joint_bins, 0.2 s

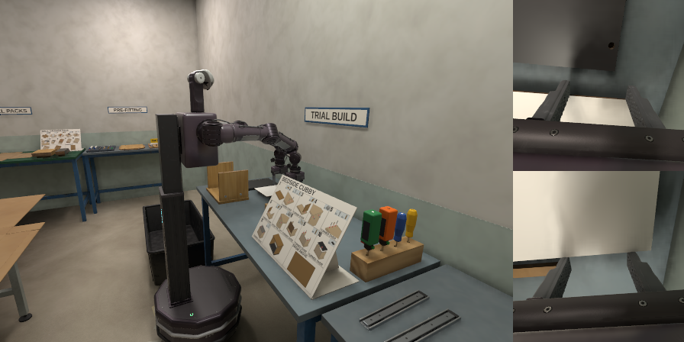R joints 89 -1 -125 41 -66 24 47, 621 -83 35, 0 -3 -100, 100 1 0, 70. L joints 87 5 -116 44 -71 15 43, 618 114 35, 0 4 -100, 100 1 0, 70. Torso joints 731. Base. Camera -243 -1407 556, 40 88 -24, 91 -41 0

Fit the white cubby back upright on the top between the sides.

128 128 128 128 128 128 128 162 128 129 128 129 128 127 129 162 128 128 128 128
